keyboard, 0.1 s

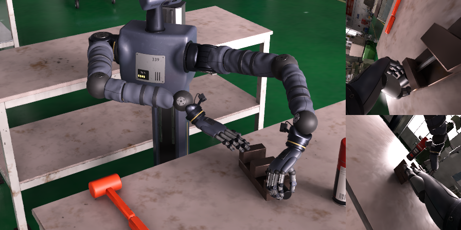R 154 1029 1600, 19 97 -17, 84 -25 -48, 31, tips 56 104 74, 27 145 95, 5 154 100, -17 145 98, -40 123 85. L 323 1014 1345, 19 94 -29, 92 -6 39, 42, tips 15 -18 124, 21 -75 126, 4 -75 126, -13 -76 122, -27 -78 110. Camera 1064, -1 48 88, 100 2 0

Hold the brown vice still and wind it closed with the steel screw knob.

R> a1 x14 L> i3 l10 x1
